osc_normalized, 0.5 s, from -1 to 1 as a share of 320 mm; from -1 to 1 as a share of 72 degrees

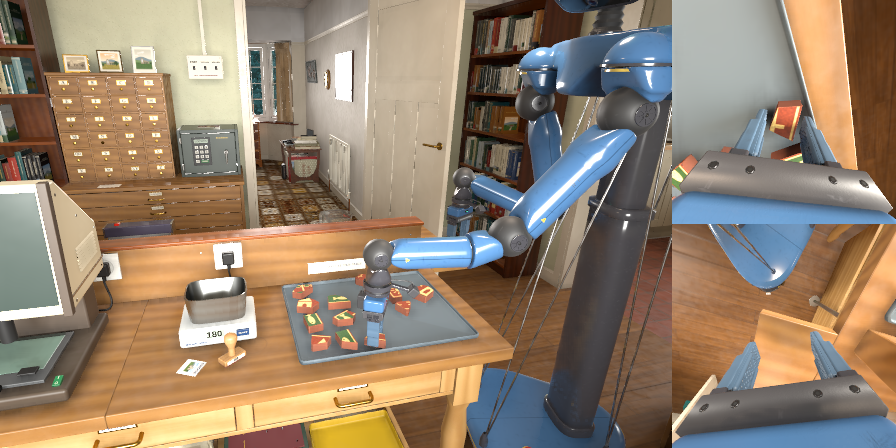R 270 -249 95, 0 0 -100, 76 65 0, 72. L 622 259 29, 0 0 -100, 29 96 0, 47. Base. Camera 732 1135 642, -1 -94 -34, -100 1 0

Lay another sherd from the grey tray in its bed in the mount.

[0.000, 0.000, 0.000, 0.000, 0.000, 0.000, -0.52, 0.001, 0.000, 0.002, 0.000, 0.000, 0.007, 0.96, 0.000, 0.000, 0.000]
